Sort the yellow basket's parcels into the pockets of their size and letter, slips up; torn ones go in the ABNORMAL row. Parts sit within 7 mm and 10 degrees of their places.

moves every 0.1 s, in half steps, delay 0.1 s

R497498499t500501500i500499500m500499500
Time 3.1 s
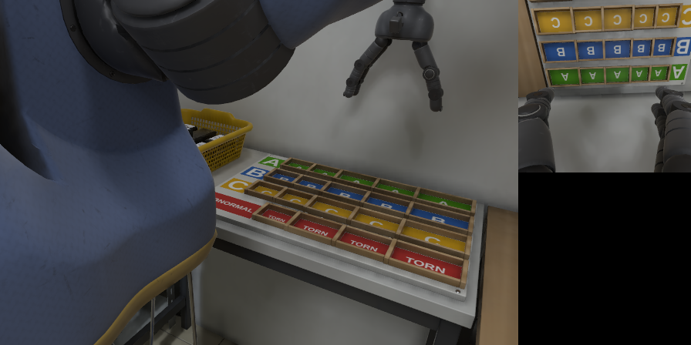C523 R573542464500600500418500557152t500408677i515590678m485590678e605427363

R490498501t500509500i500491500m500491500
R478500505t500512500i500488500m500488500
R478500505t500511499i500489499m500489499
R486500502t500508499i500490499m500490499
Rt500506500i500489500m500489500
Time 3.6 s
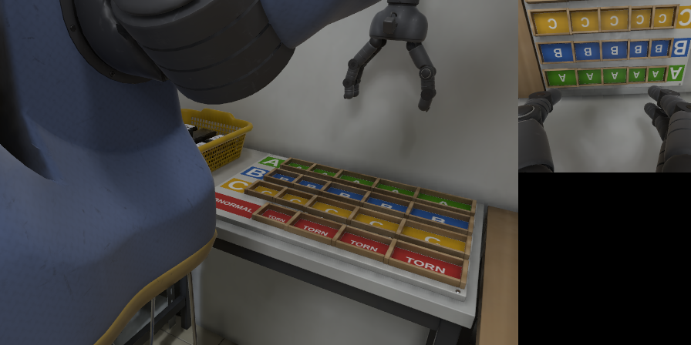C523 R570543465500600500418500557132t500421677i515576678m485576678e605427365

Rt500506500i500488500m500488500
Rt500506500i500488500m500488500
Rt500507500i500488500m500488500
Rt500508500i500488500m500488500
R494494500t500509500i500488500m500488500
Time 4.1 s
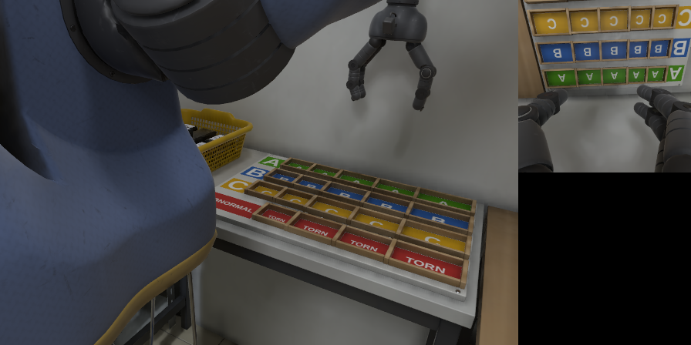C523 R570543465500600500418500557104t500432677i515558678m485558678e605427365

Rt500509500i500488500m500488500
Rt500509500i500488500m500488500
Rt500510500i500488500m500488500
Rt500510500i500495500m500495500
Rt500511500i500495500m500495500
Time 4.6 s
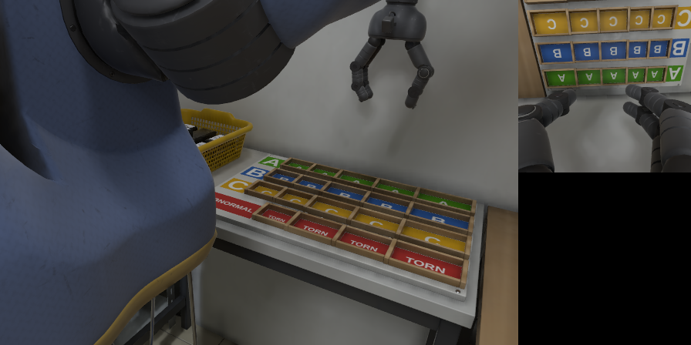C523 R569542465500600500418500557071t500446677i515540678m485540678e604427365

Rt500512500i500496500m500496500 B499505500
Rt500512500 B496514499
R494496502t500505499i500494499m500494499 B492526499
Rt500502500i500499500m500499500 B488537499
Rt500506499i500496499m500496499 B486547498
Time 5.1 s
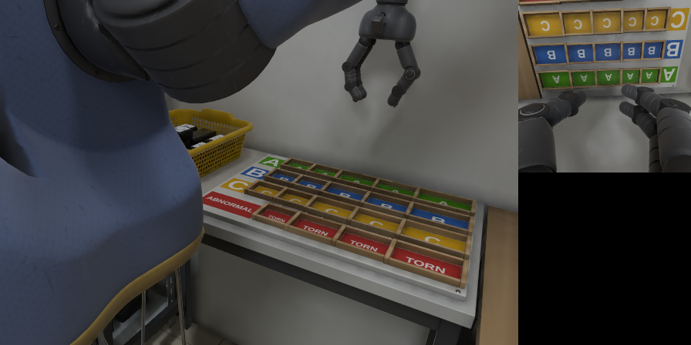C523 R563542467500600500418500558051t500461676i515534678m485534678e599426367

Rt500515497i500491498m500491498 B484555498
Rt500501500i500502500m500502500 B482560498
B480564497
B480565497
B481563498
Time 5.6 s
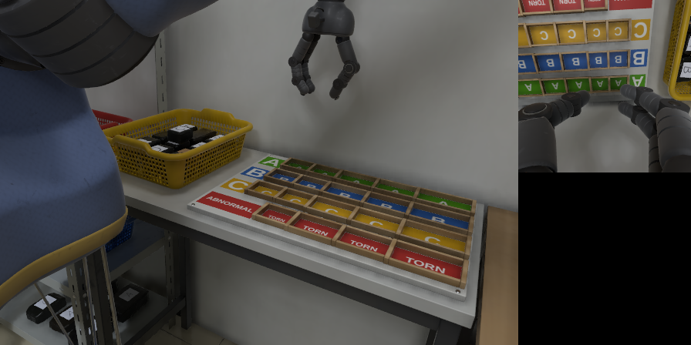C523 R533542476500600500419500558047t500464676i515534677m485534677e571426375

B482559498
B484553498
B487544498
B490534499
B493522499
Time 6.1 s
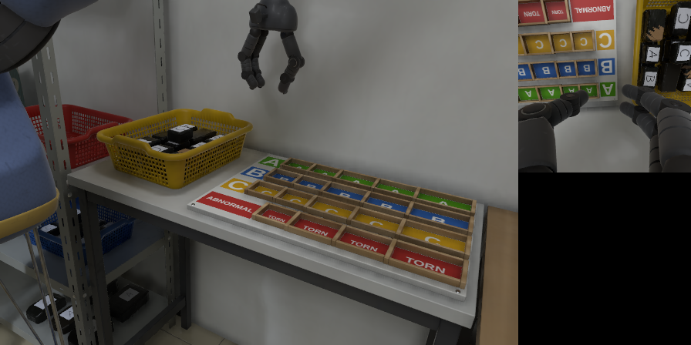C523 R507542484500600500419500559050t500463676i515536678m485536678e542427383

B497510500
hold
hold
hold
hold
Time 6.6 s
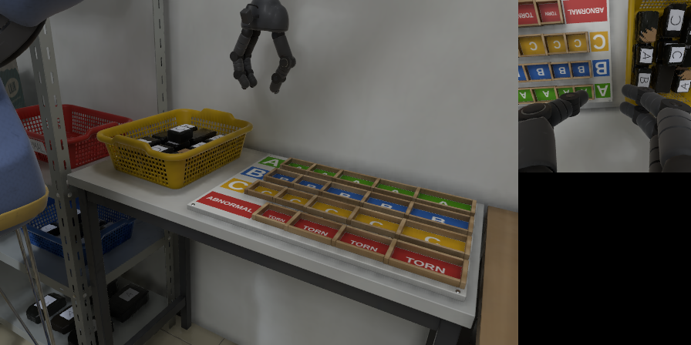C523 R504543485500600500419500559050t500463676i515536678m485536678e537427385

hold
hold
hold
hold
hold
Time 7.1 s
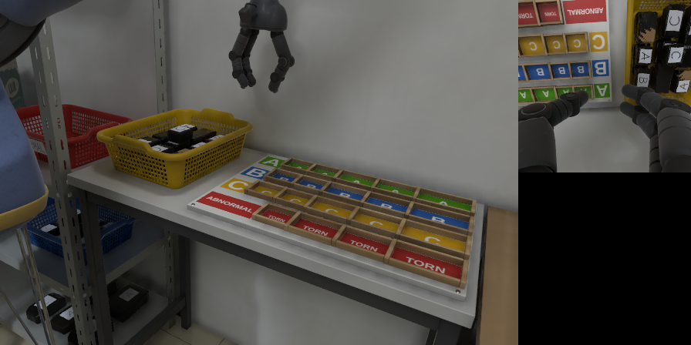C523 R503542486500600500419500559050t500463676i515536678m485536678e536427385

hold
Re505500503
hold
Re508496504
Re508496504
Re508492504
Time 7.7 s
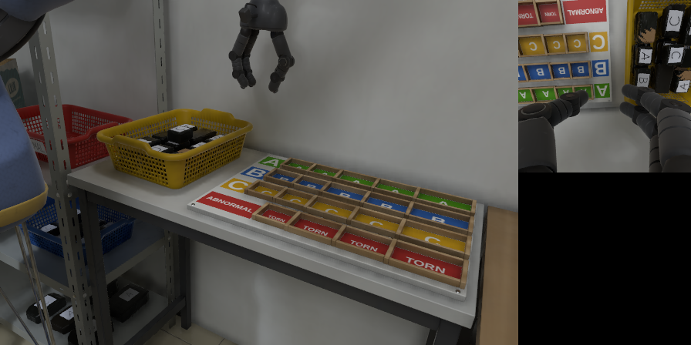C523 R503542485500600500419500559050t500463676i515536678m485536678e537426386

R496500499e508494506
Re510492505
Re511492507
Re511490507
R497498499e511488507
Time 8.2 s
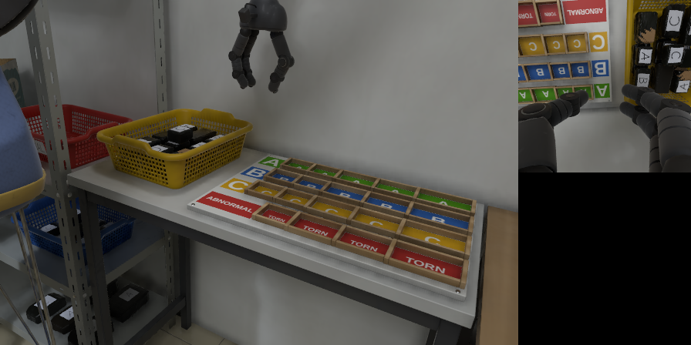C523 R503542486500600500419500559050t500463676i515536678m485536678e538422388

Re511486509
Re512486511
Re512486511
Re512486511
Re512484511
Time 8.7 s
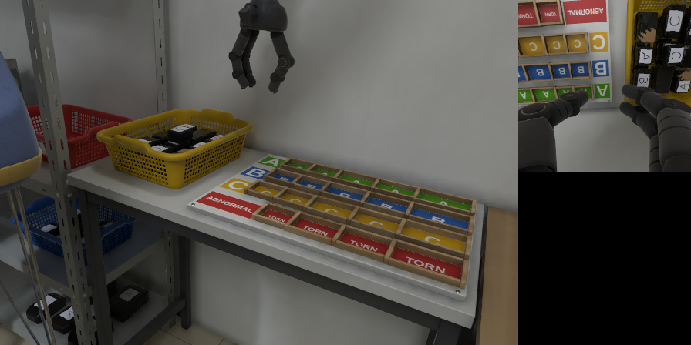C523 R503542486500600500419500559050t500463676i515536678m485536678e540417390

Re512484511
Re512484511
Re512486511
Re512486511
Re512486511
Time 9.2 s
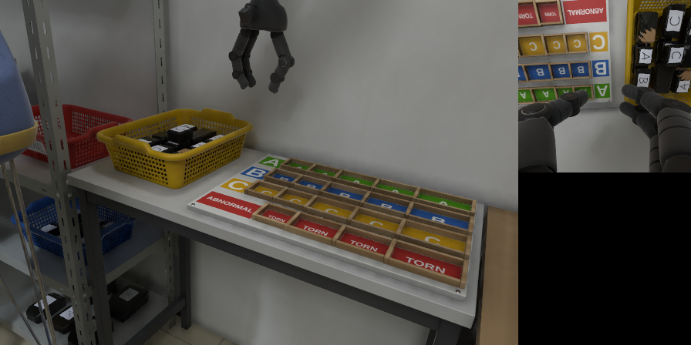C523 R503542486500600500419500559050t500463676i515536678m485536678e543412394

Re510484512
Re510486512
Re510486512
Re510486512
Re510486512
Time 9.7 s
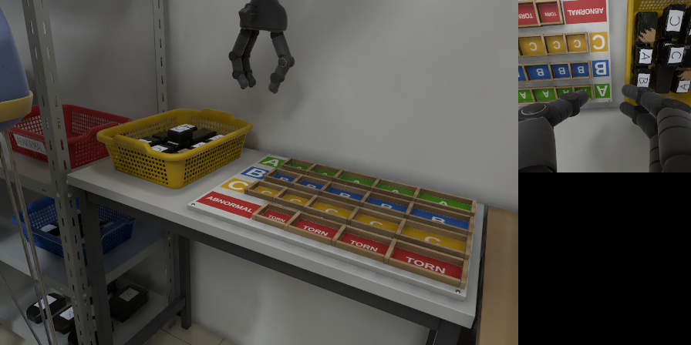C523 R503543486500600500419500559050t500463676i515536678m485536678e545407398

Re510486512
Re508486512
Re508488512
Re507488510
R497496499e507488510
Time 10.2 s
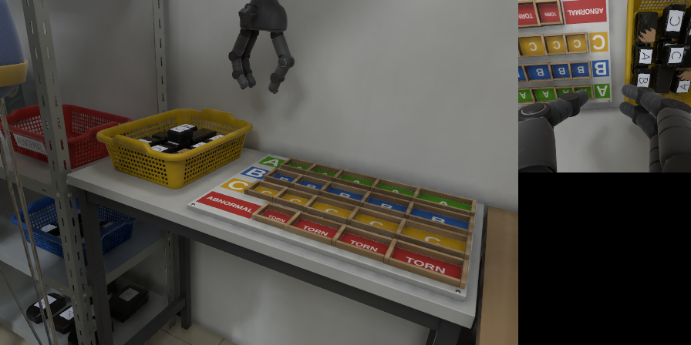C523 R503543486500600500419500559050t500463676i515536678m485536678e546402402

Re507488510
Re507488510
Re507488510
Re507488510
Re506488513
